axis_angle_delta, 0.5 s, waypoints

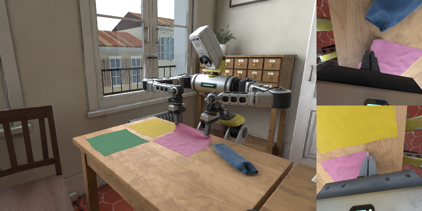R 321 -79 801, 0 0 -100, -100 0 0, 2. L 324 146 799, -1 -15 -99, 100 1 -1, 2. Base. Camera 1203 718 1210, -65 -72 -24, -74 67 -1

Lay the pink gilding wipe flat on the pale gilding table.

right position: -6.4 0.0 -3.4; rotation: 0.32 0.89 0.33 0.2; gripper: 0.0
left position: -6.4 -0.1 -3.4; rotation: 0.99 0.16 0.00 7.0; gripper: 0.6
base: 0.0 0.0 0.0
